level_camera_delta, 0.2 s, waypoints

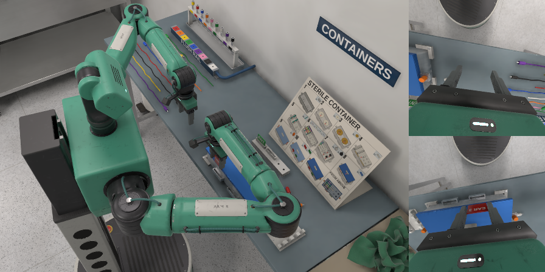R 50 1150 827, 1 100 1, -53 0 85, 49. L -73 1166 1064, 0 100 0, -52 0 85, 70. Base. Camera 1274, 0 77 63, 100 0 0

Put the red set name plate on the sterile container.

R499526500500500500493 L500500500500500500500 B500500500
